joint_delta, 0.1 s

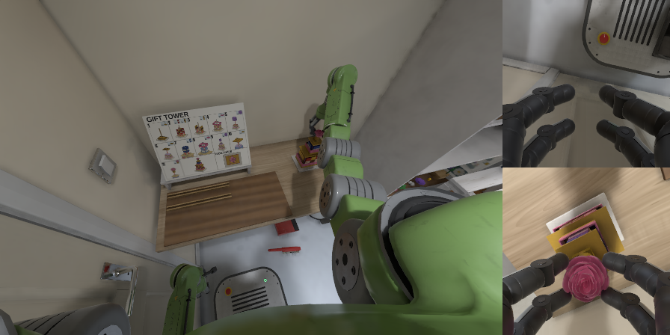R joints 28 60 5 48 119 149 27, 621 -481 1079, 0 0 -100, 44 90 0, 29, tips 19 -22 146, 18 22 145, -18 21 146, -18 -22 145. L joints -4 -32 -6 110 24 -85 40, 196 190 691, 0 0 -100, -98 -20 0, 21, tips 18 18 146, 18 -18 147, -18 -18 147, -18 18 147. Torso joints 783. Base. Head -14 53. Camera 105 -20 1622, 58 -14 -80, -24 -97 0

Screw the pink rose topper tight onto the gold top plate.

R500513468523492510757485t500504499i500496499m500495498r500505499 L501500500500500500499501t500500500i500500500m500500500r500500500 B500500500
